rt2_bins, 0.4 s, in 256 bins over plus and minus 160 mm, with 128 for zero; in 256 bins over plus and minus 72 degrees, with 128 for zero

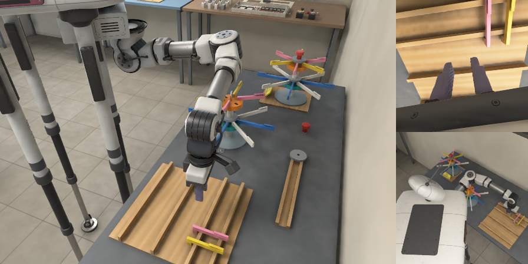R 352 -530 919, 0 1 -100, -54 -84 0, 28. Base. Camera 206 -1047 1538, 20 77 -61, 96 -26 -1

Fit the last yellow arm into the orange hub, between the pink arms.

0 95 77 99 128 127 121 191 128 128 128
